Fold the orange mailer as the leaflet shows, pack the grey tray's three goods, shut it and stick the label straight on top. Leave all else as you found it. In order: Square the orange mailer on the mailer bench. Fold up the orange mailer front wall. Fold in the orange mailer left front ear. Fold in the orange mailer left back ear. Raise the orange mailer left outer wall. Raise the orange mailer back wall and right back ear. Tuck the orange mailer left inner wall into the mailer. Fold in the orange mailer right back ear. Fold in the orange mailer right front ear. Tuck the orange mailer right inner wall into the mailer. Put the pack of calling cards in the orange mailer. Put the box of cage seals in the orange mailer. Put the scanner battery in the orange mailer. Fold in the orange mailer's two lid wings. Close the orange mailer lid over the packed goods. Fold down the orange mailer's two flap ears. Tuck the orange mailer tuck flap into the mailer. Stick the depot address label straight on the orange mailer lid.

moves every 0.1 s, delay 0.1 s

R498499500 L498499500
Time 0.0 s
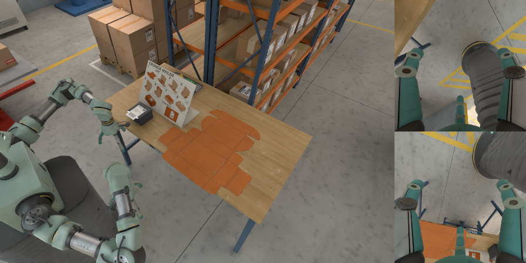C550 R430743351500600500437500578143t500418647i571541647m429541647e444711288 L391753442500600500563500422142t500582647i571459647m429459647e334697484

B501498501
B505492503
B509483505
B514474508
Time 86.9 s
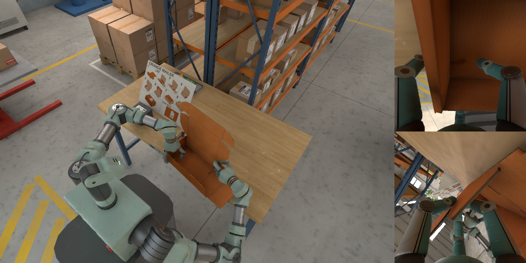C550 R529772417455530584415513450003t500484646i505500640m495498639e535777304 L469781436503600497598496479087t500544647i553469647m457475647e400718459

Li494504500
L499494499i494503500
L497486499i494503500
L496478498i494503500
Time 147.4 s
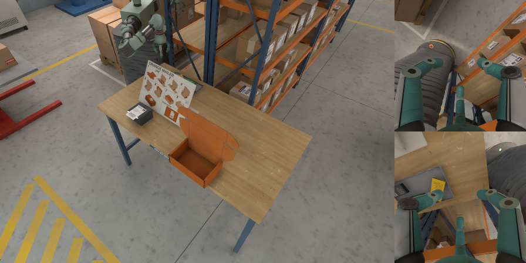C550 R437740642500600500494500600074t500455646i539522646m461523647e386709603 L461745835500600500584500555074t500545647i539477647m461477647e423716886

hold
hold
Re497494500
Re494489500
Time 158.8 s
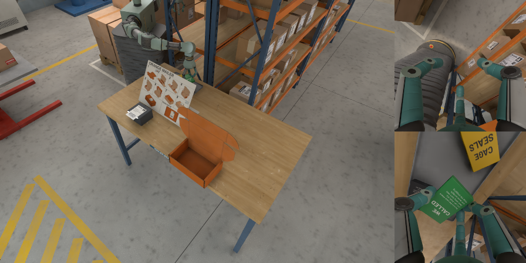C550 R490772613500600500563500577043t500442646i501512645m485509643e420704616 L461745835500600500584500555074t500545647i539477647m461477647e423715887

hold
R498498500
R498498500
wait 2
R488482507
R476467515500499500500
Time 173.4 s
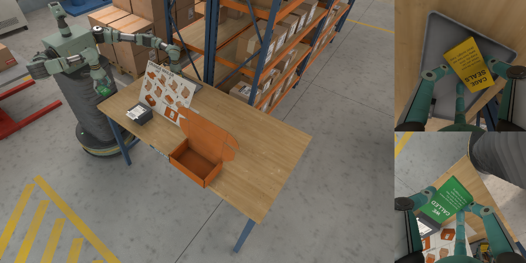C550 R348749551500600500528500596043t500442646i500512645m485509643e296681504 L463784620500600500476500597057t500557646i514489648m470482646e410728667

Li494507498
Lt500498500i494507498
Li493507498
Li493507498
Li493507498
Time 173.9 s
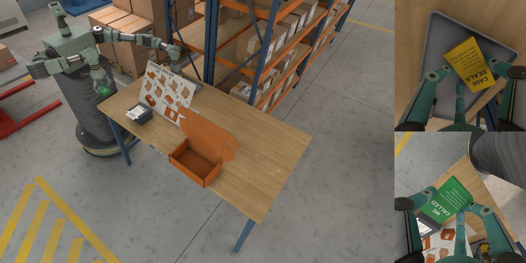C550 R348749551500600500528500596043t500442646i500512645m485509643e296681504 L463784620500600500476500597056t500559646i511491649m470482646e410728667

Lt500494501i494507496m503502500
Lt500490500i490509493m508505498
Lt500485500i486512490m512507497
Lm510506497
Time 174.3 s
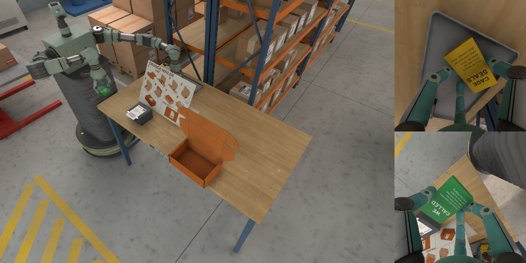C550 R348749551500600500528500596043t500442646i500512645m485509643e296681504 L463784620500600500476500597050t500558646i506490647m474485645e410728667

hold
Lm502501499
hold
hold
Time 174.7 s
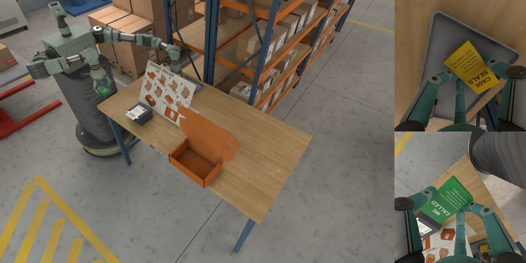C550 R348749551500600500528500596043t500442646i500512645m485509643e296681504 L463784620500600500476500597043t500556646i501489645m482489643e410728667

L498492500
L498485500
L498472500
L497461501
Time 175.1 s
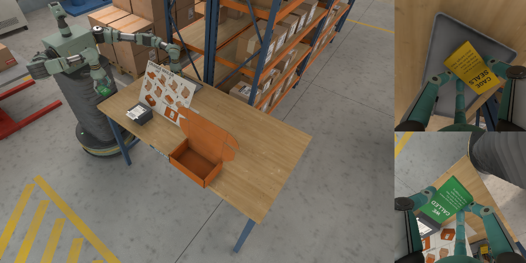C550 R348749551500600500528500596043t500442646i500512645m485509643e296681504 L463782620500600500476500597043t500556646i500489645m482489643e410727667

L491452502
L483451504
L468459509500503500500
L455469513500507500500
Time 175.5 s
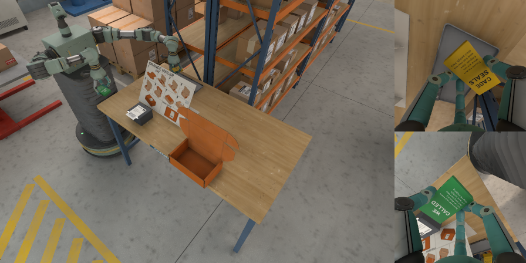C550 R348749551500600500528500596043t500442646i500512645m485509643e296681504 L461767621500600500476500597043t500556646i499489645m482489643e411718670

L445478516500510500500
L442482517500511500500
L441484517500512501500
L441485515500512501500
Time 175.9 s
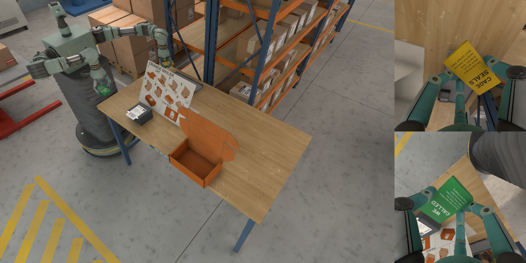C550 R348748551500600500528500596043t500442646i500512645m485509643e296681504 L441758628501600500488500599043t500556646i499489645m482489643e408716686

L441486508500512501500
L441487499500512501500
L441487491500513501500
L442488484500513501500
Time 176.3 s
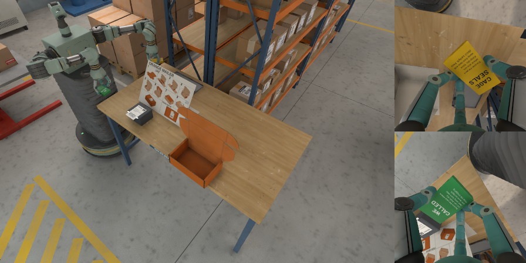C550 R348748551500600500528500596043t500442646i500512645m485509643e296681504 L422753631501600500502500600043t500556646i499489645m482489643e405715696

L445489475500512501500
L448491467500512501500
L451492462500512500500
L454493463500511500500
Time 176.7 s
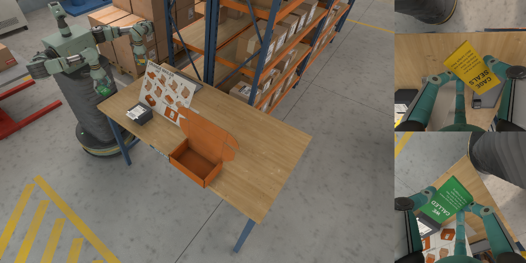C550 R348749551500600500528500596043t500442646i500512645m485509643e296681504 L400750621500600500519500598043t500556646i499489645m482489643e408714689

L468494475500508500500
hold
hold
hold
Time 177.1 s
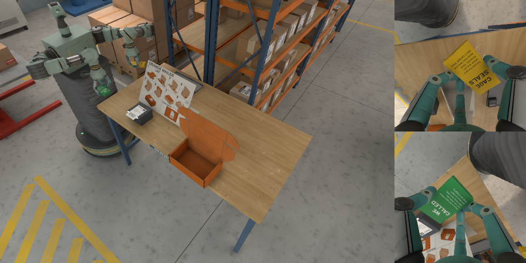C550 R348749551500600500528500596043t500442646i500512645m485509643e297681504 L390748613501600500528500596043t500556646i499489645m482489643e410713676

hold
R499499500
hold
L499499499
hold
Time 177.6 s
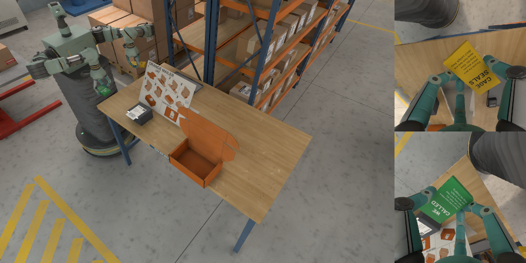C550 R348749551500600500528500596043t500442646i500512645m485509643e297681504 L390748613500600500528500596043t500556646i499489645m482489643e410714676

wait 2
B500498502
B499492507
B497482514
B496472521
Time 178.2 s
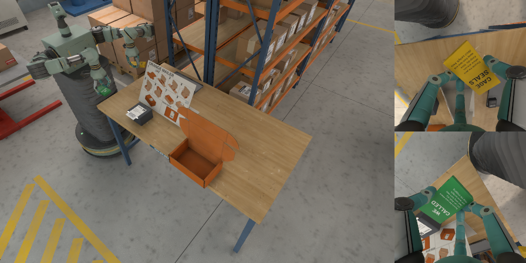C550 R348749551500600500528500596043t500442646i500512645m485509643e297681503 L390749613500600500528500596043t500556646i499489645m482489643e409714676

B496463528
B495456534
B494449539
B493442544
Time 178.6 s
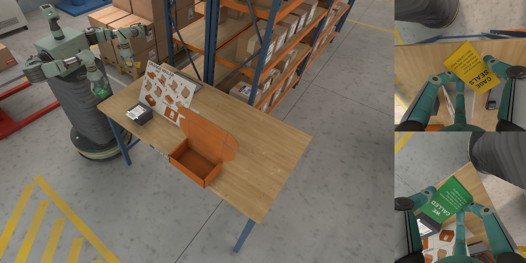C550 R343749545501600500519500598043t500442646i500512645m485509643e296682493 L380748611500600500520500598043t500556646i499489645m482489643e395713674

B493437549
B493434552
B493432553
B493431553
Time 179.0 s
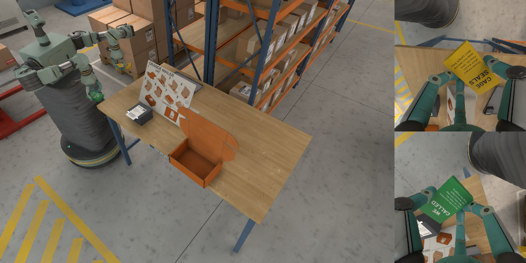C550 R337748535500600500505500600043t500442646i500512645m485509643e298681477 L364748605500600500505500600043t500556646i499489645m482489643e369714670

L500499500 B493431553
B493433552
B494436550
B494440546
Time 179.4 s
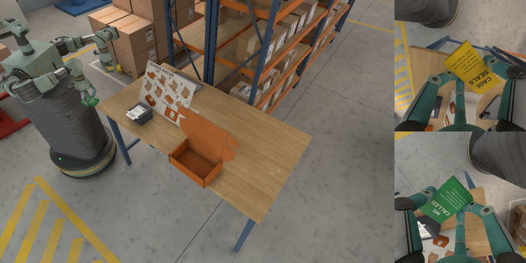C550 R332749523500600500489500599043t500442646i500512645m485509643e302681459 L347748596500600500489500599043t500556646i499489645m482489643e342714662

B494446542
B494453536
B495460530
B496469524
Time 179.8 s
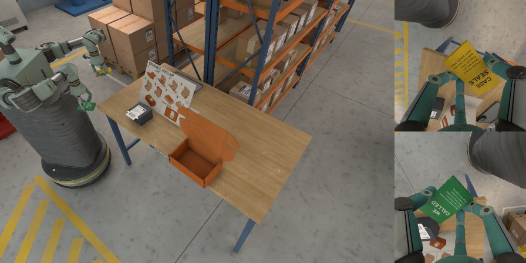C550 R329749512500600501477499597043t500442646i500512645m485509643e308682446 L335748587500600500477500597043t500556646i499489645m482489643e322714651

B497478518
B498487510
B500495504
B502497501
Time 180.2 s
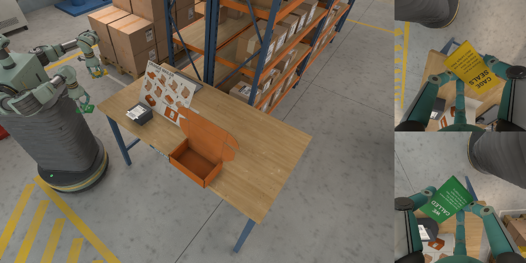C550 R328749507500600501471499596043t500442646i500512645m485509643e311681440 L330748582500600500471500596043t500556646i499489645m482489643e313714646

B504494503
B505489505
B507484507
B509480508
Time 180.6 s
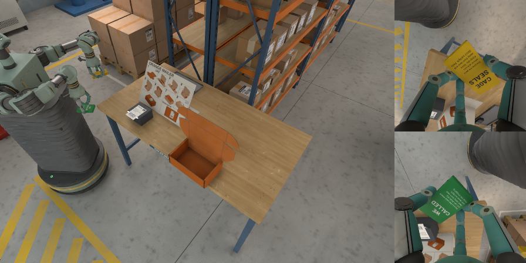C550 R330749507500600500470500596043t500442646i500512645m485509643e313681438 L331749582500600500470501596043t500556646i499489645m482489643e313714644

B512476510
B514473512
B516469514
B517466516
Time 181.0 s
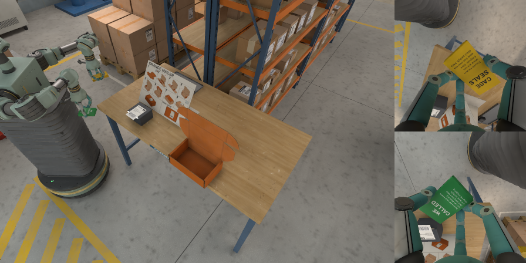C550 R335749499500600500468500595043t500442646i500512645m485509643e320681430 L334748574500600500468500595043t500556646i499489645m482489643e314714636

B519462517
B521459519
B522455520
B524452521
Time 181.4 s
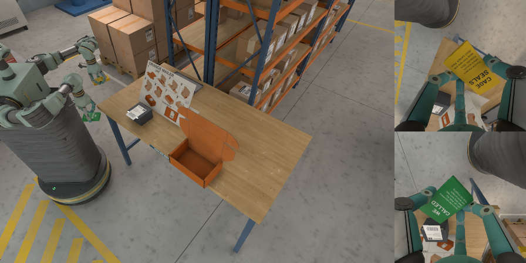C550 R344749488500600500463500593043t500442646i500512645m485509643e332682419 L339748563500600500463500593043t500556646i499489645m482489643e316714624

B526449523
B527447524
B528445525
B529442526
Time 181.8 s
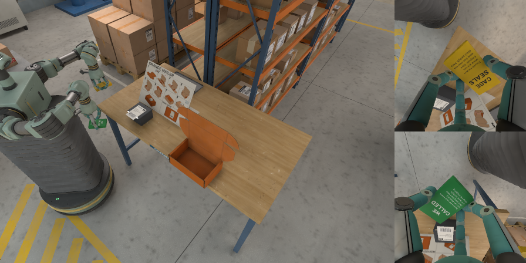C550 R357749474500600500457500590043t500442646i500512645m485509643e350681404 L347748548500600500457500590043t500556646i499489645m482489643e320714608

B531440527
B532438528
B533437529
B533435529
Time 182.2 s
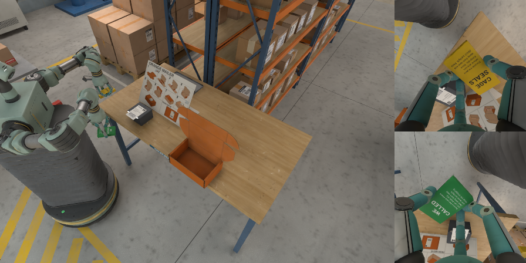C550 R373749458500600500450500586043t500442646i500512645m485509643e372681388 L357748531500600500450500586043t500556646i499489645m482489643e326714589

B534434529
B534433530
B535433531
B535433531
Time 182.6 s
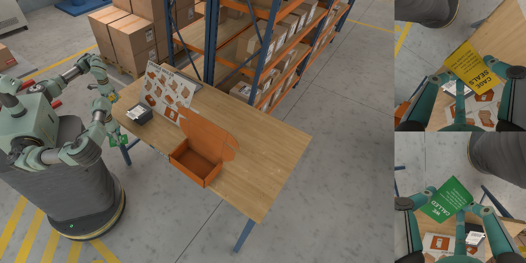C550 R393749442500600500442500582043t500442646i500512645m485509643e398681372 L371748514500600500442500582043t500556646i499489645m482489643e334714568

B535433530
B534432530
B534432530
B534433530
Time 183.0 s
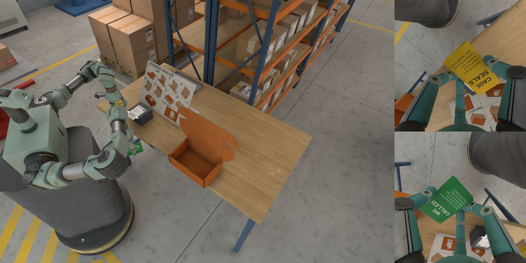C550 R412749430500600500436500577043t500442646i500512645m485509643e426681359 L384748499500600500436500577043t500556646i499489645m482489643e344714548

B534435530
B534436530
B533437529
B531438527
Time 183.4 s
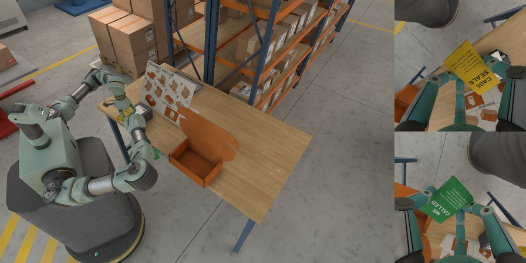C550 R437749416500600501428500570043t500442646i500512645m485509643e455681348 L402748482500600500428500570043t500556646i499489645m482489643e356714529

B530440526
B530442526
B529445525
B527447524
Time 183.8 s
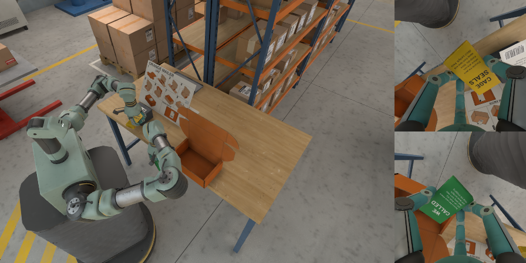C550 R458749406500600501423500564043t500442646i500512645m485509643e481681341 L418748470500600500423500564043t500556646i499489645m482489643e368714513

B525450523
B524453522
B522456520
B520459518
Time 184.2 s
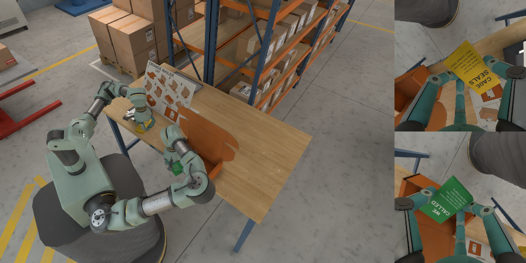C550 R477749400500600501419500558043t500442646i500512645m485509643e504681336 L432748461500600500419500558043t500556646i499489645m482489643e379714500

B519462517
B517465516
B515469514
B513473512
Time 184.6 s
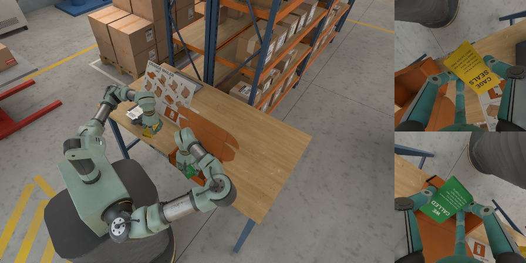C550 R491749396500600501416500554043t500442646i500512645m485509643e522681334 L443748454500600500416500554043t500556646i499489645m482489643e388714491

B512477510
B510481508
B507485507
B505489505
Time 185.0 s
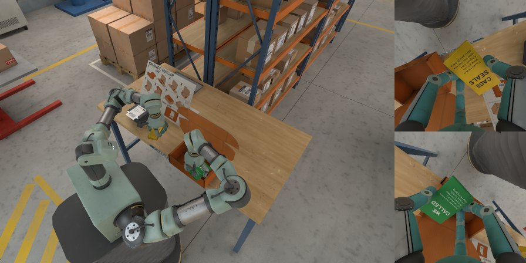C550 R500749394500600501414500551043t500442646i500512645m485509643e532681333 L450748451500600500414500551043t500556646i499489645m482489643e394714486

B503494503
hold
hold
R497504520500497500500
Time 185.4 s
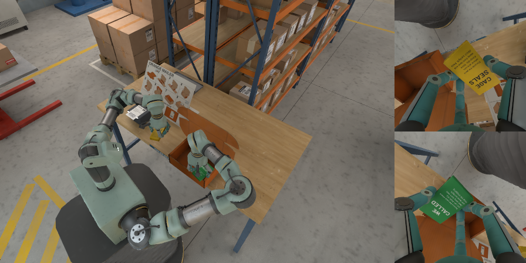C550 R502749393500600501414499550043t500442646i500512645m485509643e536681332 L452748449500600500414500550043t500556646i499489645m482489643e396714484

R497511539500493500500
R498517553499491500500
R499521553499491499500
R500528544500493499500
